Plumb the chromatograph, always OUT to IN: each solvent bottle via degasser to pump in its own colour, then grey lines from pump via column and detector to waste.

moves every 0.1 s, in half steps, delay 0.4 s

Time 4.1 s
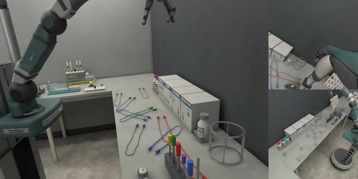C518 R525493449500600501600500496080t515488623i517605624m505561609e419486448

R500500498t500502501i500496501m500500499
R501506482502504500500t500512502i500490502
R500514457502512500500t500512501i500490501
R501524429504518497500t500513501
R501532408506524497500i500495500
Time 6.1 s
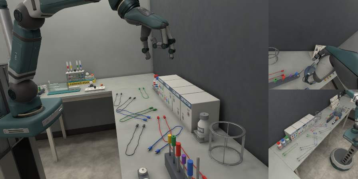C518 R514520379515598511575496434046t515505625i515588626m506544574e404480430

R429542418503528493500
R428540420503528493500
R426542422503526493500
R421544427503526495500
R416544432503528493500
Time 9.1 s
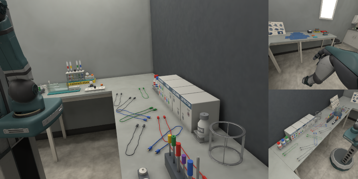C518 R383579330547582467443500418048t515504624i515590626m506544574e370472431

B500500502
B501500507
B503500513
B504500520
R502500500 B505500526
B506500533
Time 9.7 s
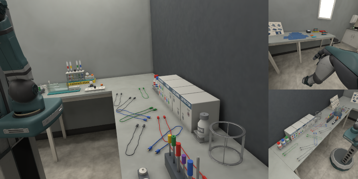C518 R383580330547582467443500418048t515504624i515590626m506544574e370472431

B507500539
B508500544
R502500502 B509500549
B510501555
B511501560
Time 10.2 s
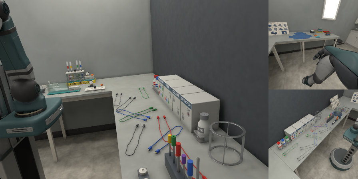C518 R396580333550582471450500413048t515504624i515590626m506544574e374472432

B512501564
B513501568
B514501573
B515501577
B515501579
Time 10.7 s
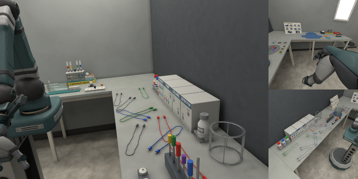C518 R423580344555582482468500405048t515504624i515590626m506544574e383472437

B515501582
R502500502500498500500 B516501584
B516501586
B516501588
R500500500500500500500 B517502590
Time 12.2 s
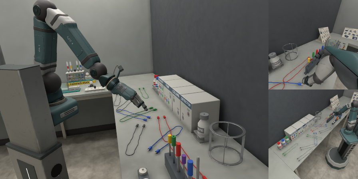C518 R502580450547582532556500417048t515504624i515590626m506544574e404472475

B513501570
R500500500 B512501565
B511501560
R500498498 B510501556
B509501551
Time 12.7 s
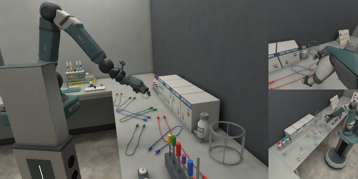C518 R503580491537582544577500436048t515504624i515590626m506544574e402472488

B508501545
B507501539
B506501533
R500500500 B505501527
B504501521
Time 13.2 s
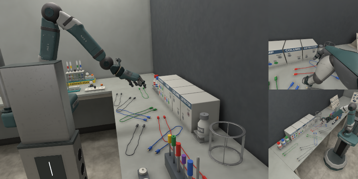C518 R497579521527582551588500453048t515504624i515590626m506544574e399472497

B503501515
R502500498 B502501508
B502501503
B507501501
R500500500500500500500 B517501500
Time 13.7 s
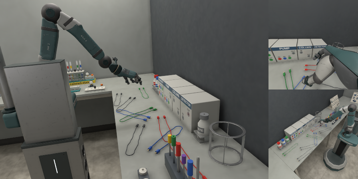C518 R492579536522582553593500462048t515504624i515590626m506544574e397472501

B527501498
B537500494
B545500492
B552500493
B559499495
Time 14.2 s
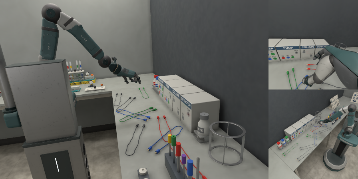C518 R490579542521582554593500464048t515504624i515590626m506544574e395472508

B565499495
B569499496
B571499497
B572499497
R500500500 B572499498
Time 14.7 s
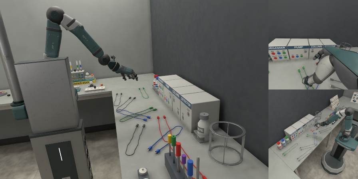C518 R485579567521582553593500463048t515504624i515590626m506544574e390472535

B571499499
B568499500
B564499500
B559499501
B552499502
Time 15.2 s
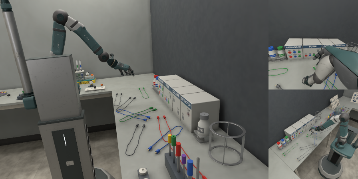C518 R479579603521582553593500463048t515504624i515590626m506544574e383472571

R500500498 B544499502
B535499502
B526499502
B517499502
hold
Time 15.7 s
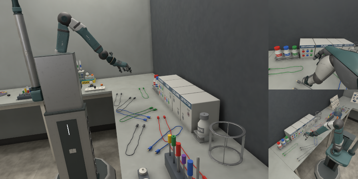C518 R473580634521582553593500463048t515504624i515590626m506544574e378472600

hold
hold
hold
hold
hold
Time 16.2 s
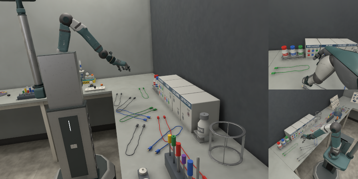C518 R471580644521582553593500463048t515504624i515590626m506544574e377472608

hold
B496500499
B484500497
B470500493
B462500489
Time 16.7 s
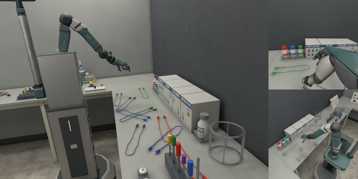C518 R471579643521582553593500463048t515504624i515590626m506544574e377472608

B467501488
B482500491
hold
hold
hold
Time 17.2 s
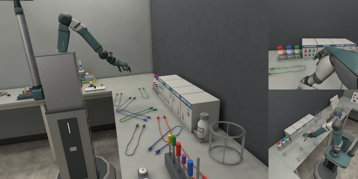C518 R474579629522582553593500462048t515504624i515590626m506544574e379472594

hold
hold
hold
hold
hold
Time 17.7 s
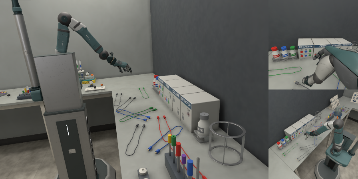C518 R475579626523582553592500461048t515504624i515590626m506544574e380472593

R510516488500504500500
R524534475500508500500
R537552460500510500500
R546564451500512500500
R549570446500514500500
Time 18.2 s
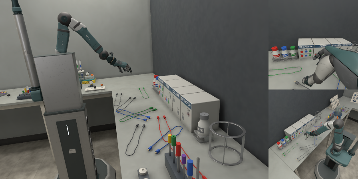C518 R475580626523582553592500461048t515504624i515590626m506544574e381472593

R550572444500514500500
R550572442500514500500
R550572442500514498500
R550572442500514498500
R550572442500512500500
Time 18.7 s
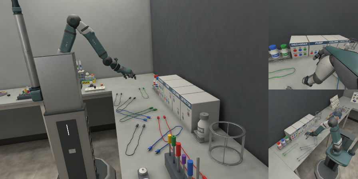C518 R486595615527582550587500452048t515504624i515590626m506544574e401480594

R550570442500512500500
R548570440500512498500
R548572440500512498500
R548572442500510500500
R548568444500510500500
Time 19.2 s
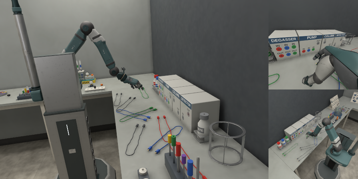C518 R498612603533582547582500443048t515504624i515590626m506544574e418491591

R545564447500510500500
R535550457
R525534469500504498500
R513516481
hold
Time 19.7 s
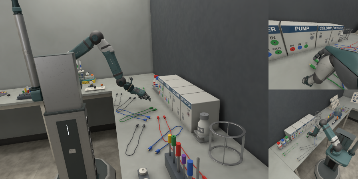C518 R512632587537582543575500434048t515504624i515590626m506544574e435512583

R500500498500500500500
hold
R496500503
R488502512500498500500
R480508522500496500500
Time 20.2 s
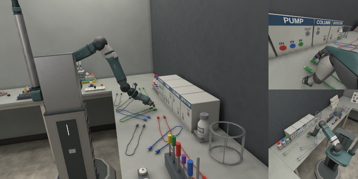C518 R517639582539582542573500432048t515504624i515590626m506544574e438517581

R483516519
R490522510
R498522502
R500520500
R500514500
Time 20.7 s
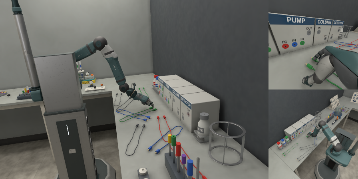C518 R513640585538582543575500433048t515504624i515590626m506544574e438517582

R504504497
R512500490
R521500482500502500500
R524500477500504500500
R526500475500504500500
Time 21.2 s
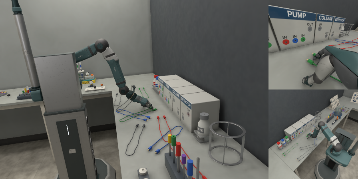C518 R514644585538582543575500433048t515504624i515590626m506544574e439521582

R524500477500504500500
R521496482
R509482494
R498468511500498500500
R489474527500496500500
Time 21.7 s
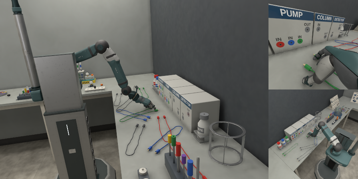C518 R520644580539582542573500431048t515504624i515590626m506544574e440523580

R486490535500494500500
R491498526
hold
hold
hold
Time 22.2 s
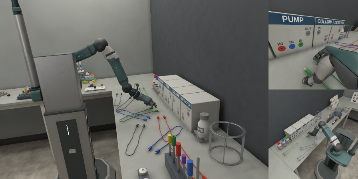C518 R519640583539582542574500433048t515504624i515590626m506544574e439519582

Rt501504497i500494491
Rt502510489i501490484
Rt500511483i501490483
Rt500508486i501491490
Rt500509492i501490497
Rt501510498i501495500
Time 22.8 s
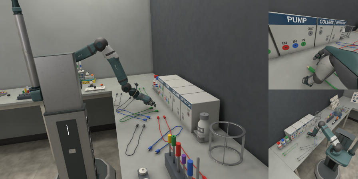C518 R519640585538582543575500433042t516507623i515584621m506544574e438519582

Rt501504499i501495500
Rt500501500
hold
Rt500503500i500499500
Rt500501499i500498499
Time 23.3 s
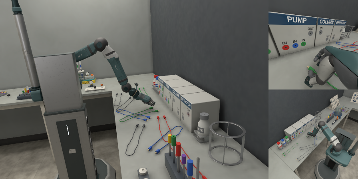C518 R519640585538582543575500433019t517523607i517570608m506544574e438519582

Rt501506498i501493498m500500498
R500508502t500501499i500498499m500500499
R500524502t501506499i501496499m500500498
R500532502t500499501i499504501m500500501
R500530502
R500526502m500500502
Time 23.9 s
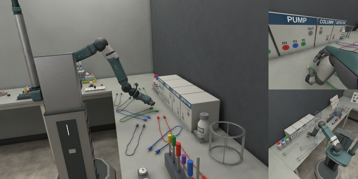C518 R519640585538582543575500433012t517527605i518564606m506544573e439519582

R500522500
R500516500
hold
R500502500
hold
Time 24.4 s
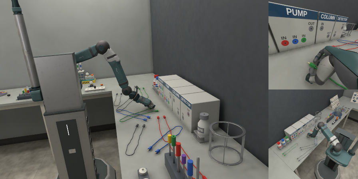C518 R519647585538582543575500433014t517527606i517567607m506543574e441525582

hold
R500502500
R498504500t500505500i500495500
hold
hold
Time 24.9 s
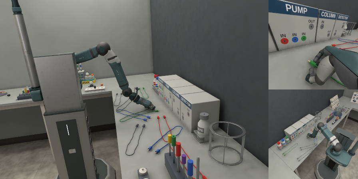C518 R519649585538582543575500433014t517526606i517568607m506543574e442526582

Ri501495500
hold
Rt500502500i501495500
Rt500502499i500497499
Rt501511494i502489493m500500497
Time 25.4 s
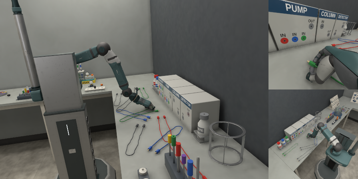C518 R519649585538582543575500433008t518531606i518563607m506543574e442526582

Rt502520489i504482487
Ri503482490m500500497
Rt502514494i503486493m500500497
Rt501509496i501491496m500500497
Rt502511495i502490495m500500497
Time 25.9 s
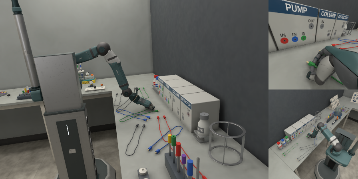C518 R519649585538582543575500433003t518533605i519558606m506544573e442527582

Rt502514493i502488493m500500497
Rt503516491i503485491m500500497
Rt503518489i501483489m500500497
R500496500t504519488i498483489m500500497
R500476500t505521487i503480486m500501498
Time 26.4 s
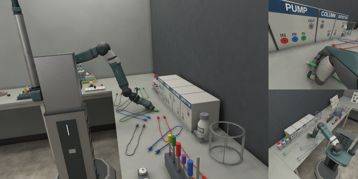C518 R519649585538582543575500433002t517534606i519558607m506544568e442526582

R503458504500500500500t505519489i504482488m500501498
R504450511507504503500t504515492i503485491m500501498
R506458523514508508500t503511494i502488493m500501497
R511476535521512512500t502508496i502491495m500501498
R514492544525516516500i499490494m500501500
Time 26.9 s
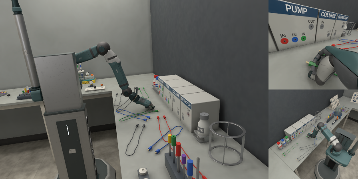C518 R519646585538582543575500433000t516535605i519557607m506544564e440523582

R515500548528518517500t503509495m500500501
R516500550526520518500t503509495
R514500550526520518500t503511494
R512498551524522520500t502510495
R514498550522522520500t502511494i502489493
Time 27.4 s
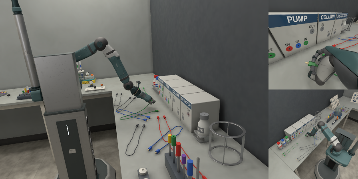C518 R521639593535578552567518428002t517535606i520558607m506546561e438518587

R514498552522522520500t502509496i502490495
R514500552520524521500t502510495i502490494
R514500552518524519500
R514498550518526519500m500500501
R516498550516524519500i502489494
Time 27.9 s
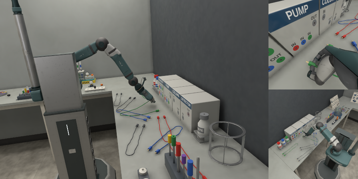C518 R525638607534571562547544423002t518534606i518558607m506545562e439519594

R529498543511520516500t502513493i503487492
R539498535506514511500t502516491i503485490
R543500520503508506500t503518489i504483488
R535500512t503520488i504481487
R521500504t503521487i504480486
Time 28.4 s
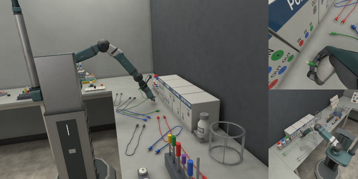C518 R529638620536567565520562424002t518534606i518558607m506545563e440524600

Rt503517490i504483489m500500499
Rt502513493i502486492m500500498
Rt502509496i502490495
R502500502500500502500t501508496
R511502504499502506500m500500501
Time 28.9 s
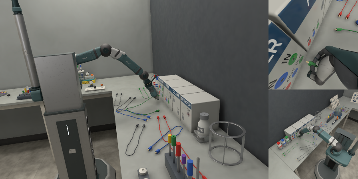C518 R537638624537567564514565425002t518535605i519557607m506545563e442531602

R517506505500502510500
R519506505500502508500
R517502503
R515498503
R511500502
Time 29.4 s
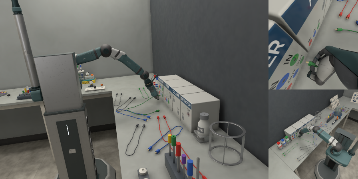C518 R538639625535568564511565425002t517534606i519558607m506545561e443534602

hold
Rt502509495i502490494
Rt503512494i503488493
Rt503514492i503485490
R502500500t503518490i504483488
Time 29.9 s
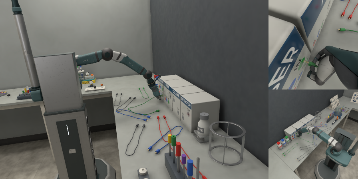C518 R542639625534569564509565425002t517534606i519558607m506546562e444538602

R506500501t504520488i505481486
R511498502t504521487i505480485
R511498502
R511498502
hold
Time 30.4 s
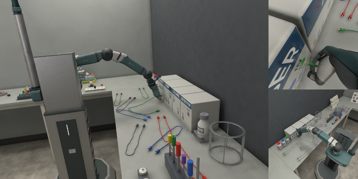C518 R542639625534569564509565425002t517535605i519557607m506546562e444539602

R506496501
hold
hold
R504498501t503514493i503485491
R502500500t501503498i501496498
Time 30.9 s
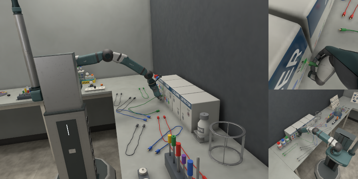C518 R543640626534569564509565425001t516535605i519558607m506546562e445540602

Rt500498500i500501500
R500500500t500496500i499503500
R490500500t500496500i499503500
R479500496500498498500t500497500
R477498494499498496500t500499500
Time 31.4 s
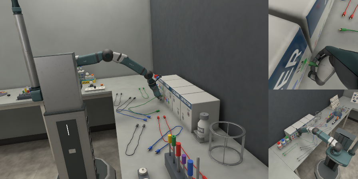C518 R543640625534569564509565425002t516535605i519558607m506546562e444540602

R478498494499498496500i500501500m500500501
R487500496t501500501i500502500m500499505
R496500499500500498500m500499506
Rt502499501m500500506
Rt501505501i500496501m500499508
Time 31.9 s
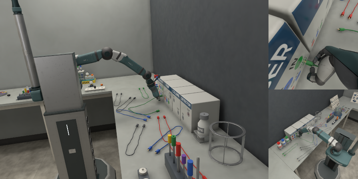C518 R540639625535569564511565425008t516531605i518562607m506546562e443534602

R500498500t501505500
Ri500495500
Ri501494500
Rt500501500i501495500
Rt500501500i501495500
